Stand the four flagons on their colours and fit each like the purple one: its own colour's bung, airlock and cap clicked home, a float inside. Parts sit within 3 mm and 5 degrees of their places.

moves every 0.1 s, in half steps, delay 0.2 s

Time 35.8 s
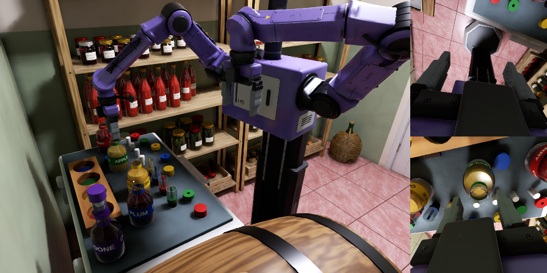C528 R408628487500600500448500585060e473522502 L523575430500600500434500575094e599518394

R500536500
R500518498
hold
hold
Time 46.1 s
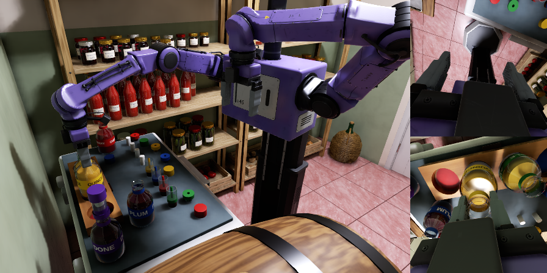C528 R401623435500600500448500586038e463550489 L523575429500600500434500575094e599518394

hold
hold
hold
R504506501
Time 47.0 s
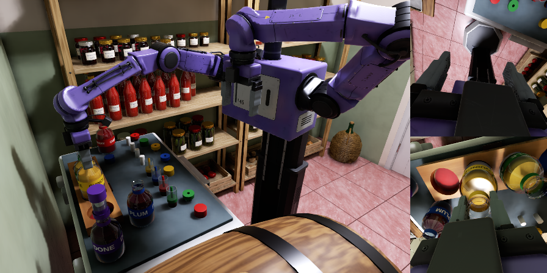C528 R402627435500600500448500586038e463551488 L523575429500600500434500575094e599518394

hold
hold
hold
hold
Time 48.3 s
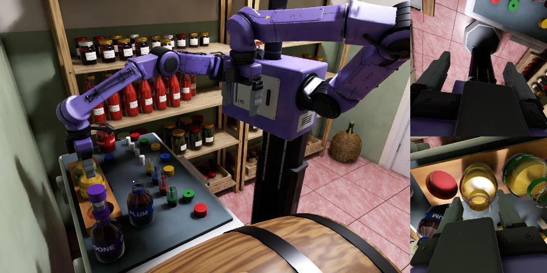C528 R402631435500600500448500586060e462552488 L523575429500600500434500575094e599518394

R531402485500496500500
R566430470500492500500
R599470456500488500500
R616498446500488500500
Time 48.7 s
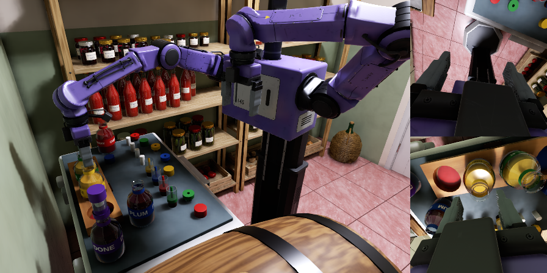C528 R404617434500600500448500585060e466543489 L523575430500600500434500575094e599518394

R623512443500488500500
R623518443500488500500e554470479
R623520445500486498500e541480487
R621522445500486498500e526488492
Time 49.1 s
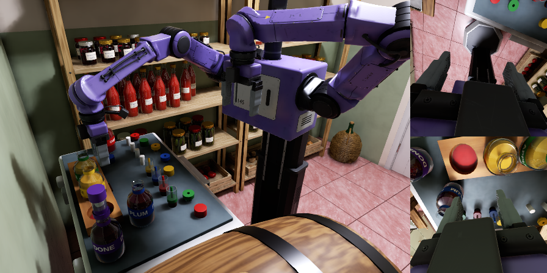C528 R423616425500600500442500581060e477535485 L523575429500600500434500575094e599518394

R606526451500488498500e518496491
R582532461500490500500e508506491
R551530476e499510494
R524522490
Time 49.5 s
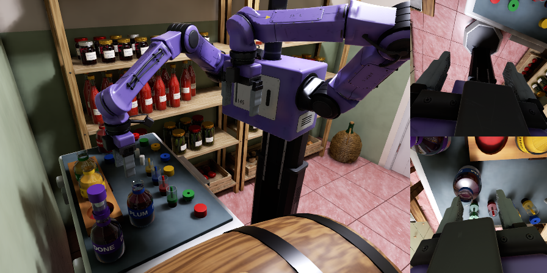C528 R444621415500600500435500576060e481534483 L523574430500600500434500575094e599518394

hold
R500502500
hold
hold
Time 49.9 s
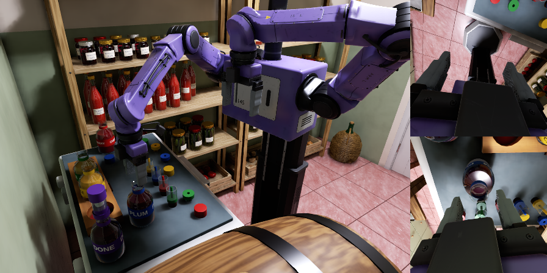C528 R447624414500600500434500575060e480535483 L523575429500600500434500575094e599518394

R502520500
R500540500
R500558502
R500560502500500500487
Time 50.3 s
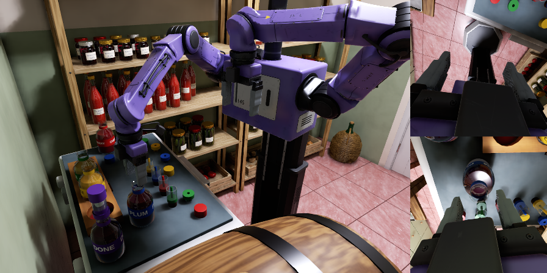C528 R447626414500600500434500576060e480536482 L523575430500600500434500575094e599518394

R500544502e487522494
R500528500
hold
hold
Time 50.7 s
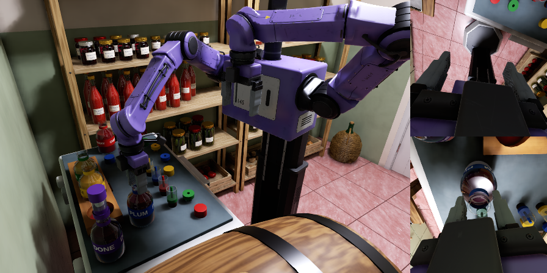C528 R447634414500600500434500575047e478540481 L523575429500600500434500575094e599518394

hold
R500500500500500500473
hold
hold
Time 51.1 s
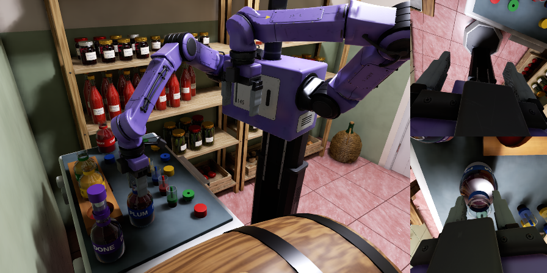C528 R447635414500600500434500576047e478540481 L523575430500600500434500575094e599518394

hold
R502496500
R500474502
R498450510
R489424541500502500500
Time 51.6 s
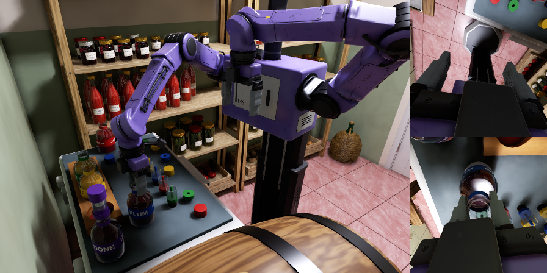C528 R447634414500600501434500575037e478540481 L523575429500600500434500575094e599518394

R483418576 L504498503
R471422611500504500500
R465434626500506500500
R454444630500508500500
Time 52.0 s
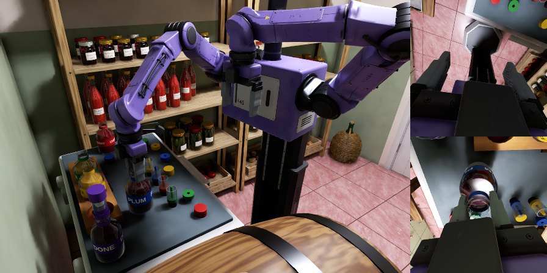C528 R445623423500600500435500576037e478528489 L523575429500600500434500575094e599518394

R446450629500508500500
R435448623500506500500
R428448618500506500500
R417446608500506500500
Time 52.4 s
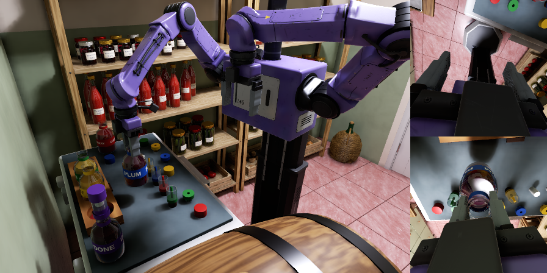C528 R436615445500600500439500579037e477517505 L523575429500600500434500575094e599518394

R406448602500508500500
R396446590500508502500
R387448581500508502500
R381448567500508502500
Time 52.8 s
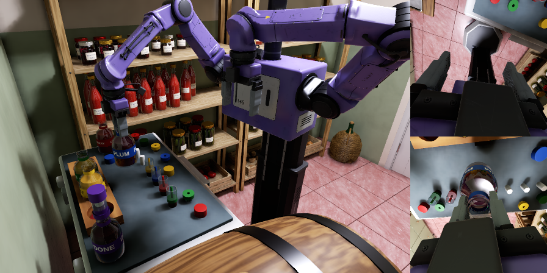C528 R419606464501600500442501582037e473514517 L523575430500600500434500575094e599518394

R377452559
R370462547500506502500
R366478537500506502500
R374512526500506502500
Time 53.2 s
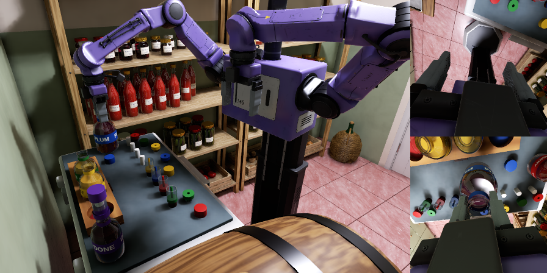C528 R398599474501600500445500584037e465519521 L523574430500600500434500575094e600518394

R390548516500506502500
R417588509
R440610506
R467608503500502500500
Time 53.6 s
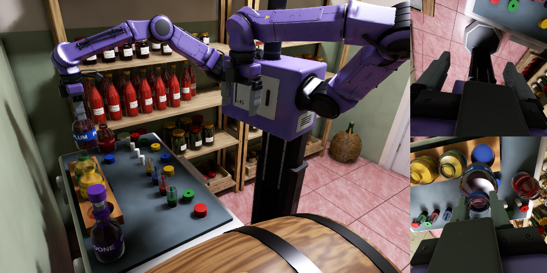C528 R380608477500600500448500585037e454535517 L523575429500600500434500575094e600518394

R484588501
R494552499
R500522498
hold
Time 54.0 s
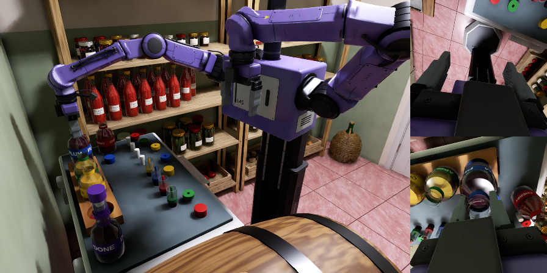C528 R376622477500600500448500586037e449546514 L523575429500600500434500575094e599518394

hold
hold
R504506501
R504518501
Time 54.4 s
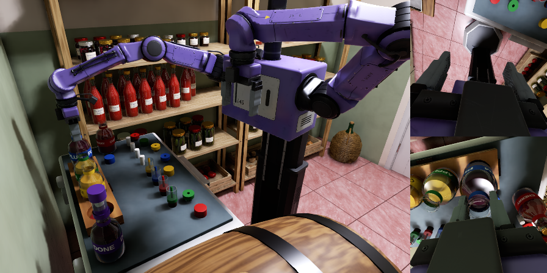C528 R376623477500600500448500586037e449547514 L523575429500600500434500575094e599518394

R504534501
R502540500
R502536500
R502526500
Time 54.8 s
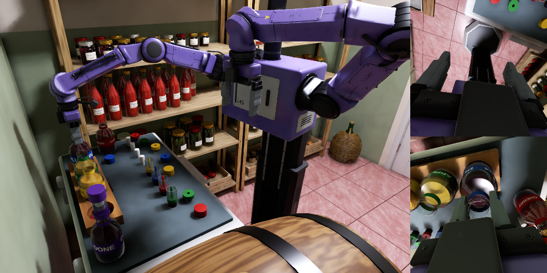C528 R376630477500600500448500586037e448549513 L523575429500600500434500575094e599518394

hold
hold
hold
hold
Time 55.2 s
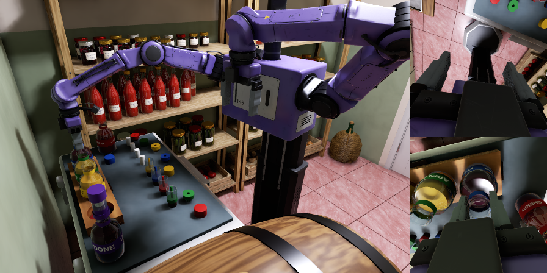C528 R376632477500600500448500586037e448551513 L523575429500600500434500575094e599518394

hold
R502500500500500500523
hold
hold
hold
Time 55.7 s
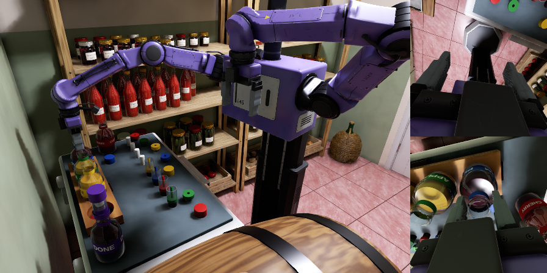C528 R376632477500600500448500586060e448551513 L523574429500600500434500575094e599518394

R500490500
R500466500
R502432502
R507400509500502500500
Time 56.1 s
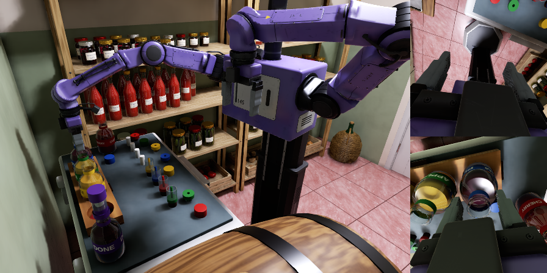C528 R376630477500600500448500586060e448550513 L523575429500600500434500575094e599518394

R514400535500506500500
R526430573500514500500
R538470610500518500500e527408584
R546500627500522498500e529420592
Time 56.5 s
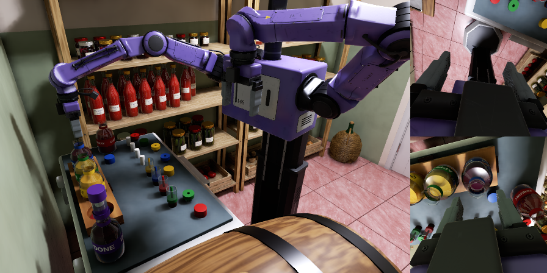C528 R378616481500600500451500587060e451539518 L523575429500600500434500575094e599518394

R547512632500522498500e529434592
R547516632502524498500
R547516630502524500500
R547516630502524498500
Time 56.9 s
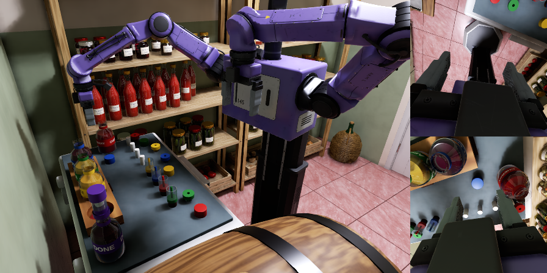C528 R385616503500600499463500593060e456527533 L523574430500600500434500575094e599518394

R547516632500522498500
R547516633500522498500
R545518633500522500500
R545518631502524500500
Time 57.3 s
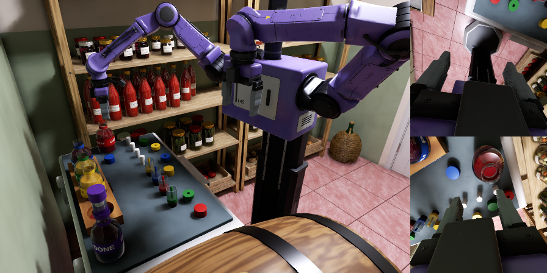C528 R394619528500600499477501597060e462520546 L523575429500600500434500575094e599518394

R545516629502524500500e534478528
R547516630502522498500e528478503
R543514619500520498500e520480487
R534510599500518500500e512486488
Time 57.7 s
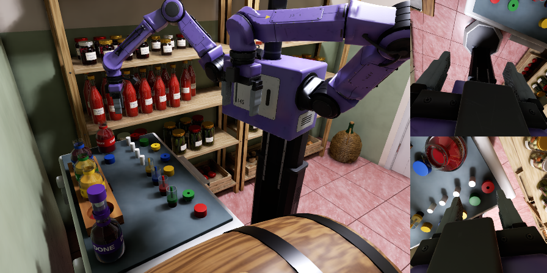C528 R401622547500600500489500599060e468516552 L523575430500600500434500575094e599518394

R523506569502512500500e506492491
R512504538e503496494
Re501500496
hold
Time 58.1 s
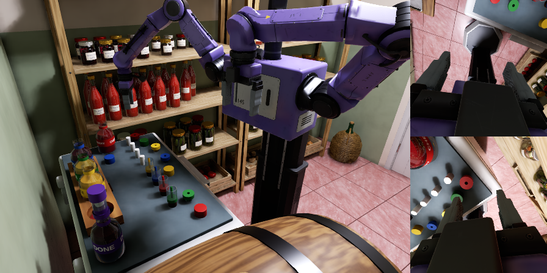C528 R406624561500600500497500600060e470515551 L523574430500600500434500575094e599518394

R500500498500500500500
hold
B499500503
B496500512
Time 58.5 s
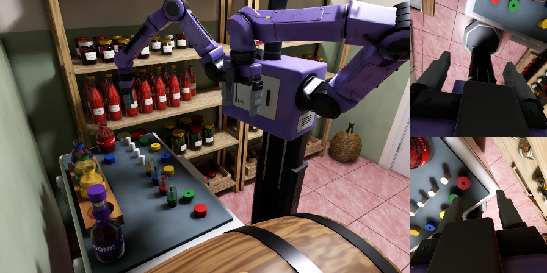C528 R406624561500600500497500600060e470515551 L523575429500600500434500575094e599518394

B492500525
R500498498 B488500540
R503496496 B484499552
L506500499 B481499563
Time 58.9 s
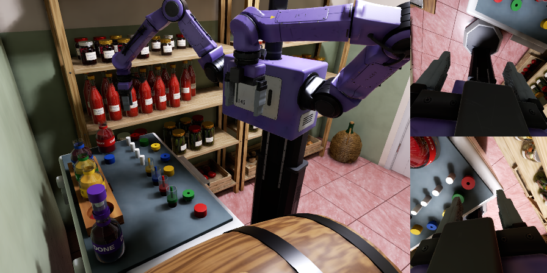C528 R405624553500600500491500600060e469515547 L529575429500600500430500571094e607518398

B478499571
B476498577
R500500500 B474498582
L502498502 B474498584
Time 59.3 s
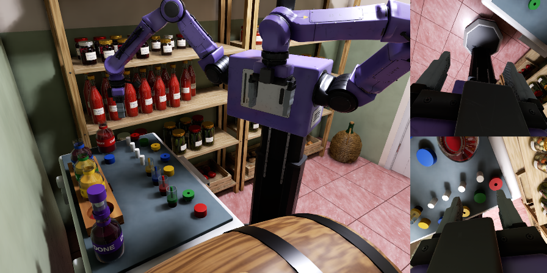C528 R404624523500600500470500595060e468515534 L553575429500600500416500554094e632518414

B474498582
B475498580
B477498574
B479499566
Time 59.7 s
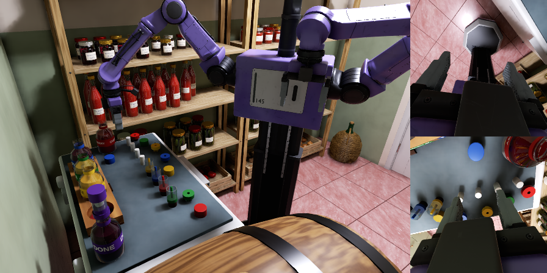C528 R410624494500600500449500586060e470515518 L577574436500600500406500534094e658518438

B482499556
B486499545
R498500502 B491499532
L496500497 B495500518
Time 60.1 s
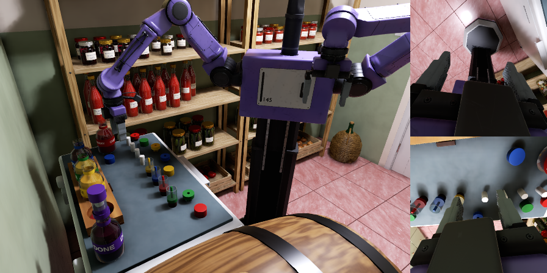C528 R417624477500600500438500578060e474515507 L590574442500600500402500521094e672518459

R498502502
R498502502
hold
hold
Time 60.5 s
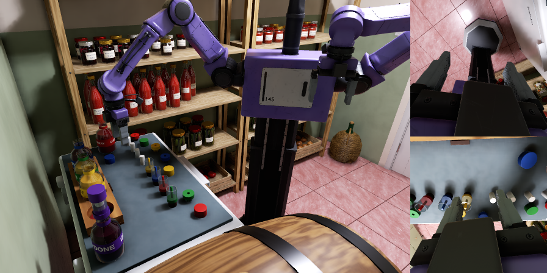C528 R419624474500600500436500576060e475515505 L592574443500600500402500518094e674518463

hold
R491498517500504500500e500500498
R476498537500506500500e501502494
R455496565500512500500e498504489
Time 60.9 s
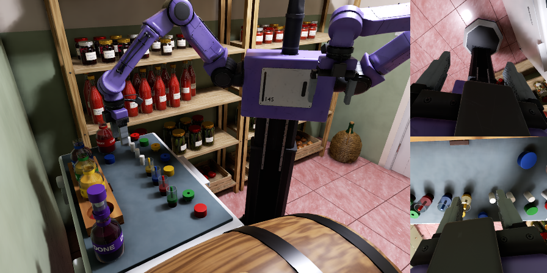C528 R418624475500600500436500577060e475515505 L592574443500600500402500518094e674518463

R439494585500516500500e492510485
R431492598500518500500e487516482
R428492604500520500500e479524482
R428492604500520500500e470528495
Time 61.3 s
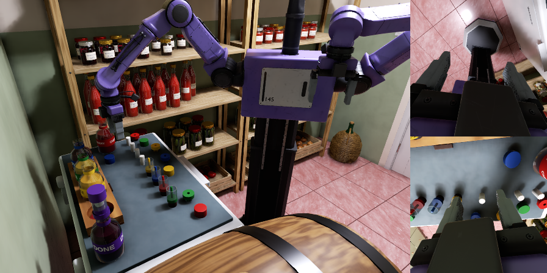C528 R410623486500600500442500582060e474516503 L592574443500600500402500518094e674518463

R428492604500520500500e465532502
R428494606502520500500e459534517
R428494606502520502500e455536525
R428494606502520502500e453542525
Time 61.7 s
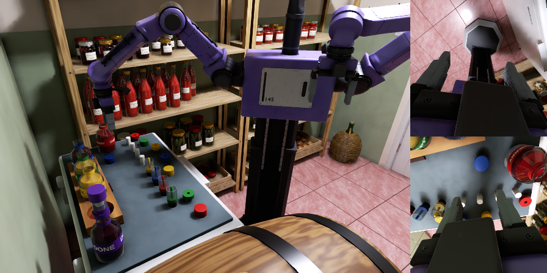C528 R398621504501600500452501588060e468521503 L592574443500600500402500518094e674518463

R431498600500518502500e453548529
R444508582500514500500
R460520556500510500500
R479520529
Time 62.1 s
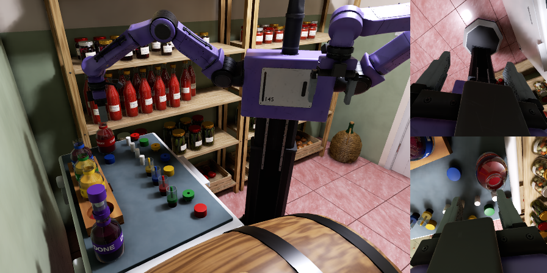C528 R386621521500600500462501592060e460529509 L592574443500600500402500518094e674518463

R492512513
hold
hold
hold
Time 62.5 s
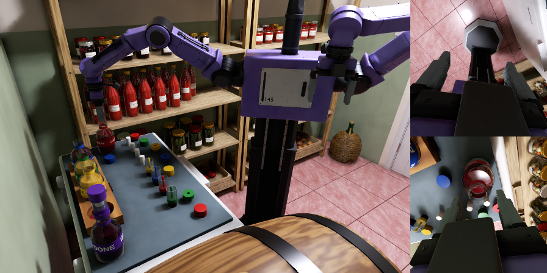C528 R383624525501600500464501593060e458532511 L592574443500600500402500518094e674518463

hold
hold
R498502500
hold
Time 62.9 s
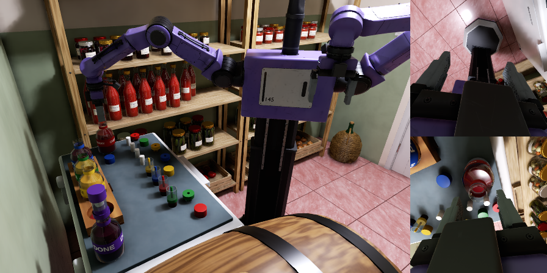C528 R383624525500600500464500593060e458532511 L592574443500600500402500518094e674518463

hold
R500500498
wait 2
R500520500
R498540500
